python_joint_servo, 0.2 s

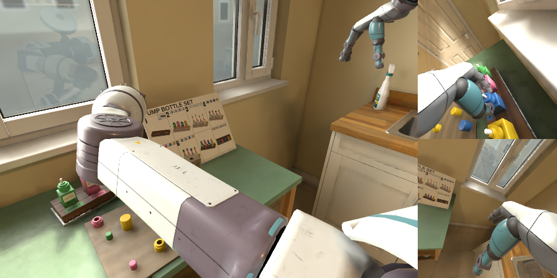R joints 128 53 -54 104 -105 105 -136, 706 -281 1319, 0 0 -100, 100 0 0, 119, tips 21 -14 152, 30 130 154, 6 130 155. L joints 127 40 -109 48 73 -110 128, 852 593 974, -3 4 -100, 58 -81 -5, 27, tips 21 -32 153, 34 -79 155, 9 -80 154. Torso joints 395. Base. Camera 36 400 1455, 86 -21 -46, -24 -97 -2
right.servo_j([2.227, 0.919, -0.942, 1.817, -1.826, 1.835, -2.377])
right.gripper.move(0.119)
right.move_thumb(0.021, -0.014, 0.152)
right.move_index(0.030, 0.130, 0.154)
right.move_middle(0.006, 0.130, 0.155)
left.servo_j([2.224, 0.693, -1.899, 0.833, 1.281, -1.918, 2.240])
left.gripper.move(0.027)
left.move_thumb(0.021, -0.032, 0.153)
left.move_index(0.034, -0.079, 0.155)
left.move_middle(0.009, -0.080, 0.154)
torso.move(0.395)
base.move(0.000, 0.000, 0.000)

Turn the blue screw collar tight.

right.servo_j([2.228, 0.919, -0.941, 1.819, -1.826, 1.836, -2.375])
left.servo_j([2.253, 0.763, -1.908, 0.988, 1.218, -1.845, 2.142])
left.gripper.move(0.010)
left.move_thumb(0.023, -0.054, 0.147)
left.move_index(0.033, -0.068, 0.152)
left.move_middle(0.009, -0.072, 0.151)
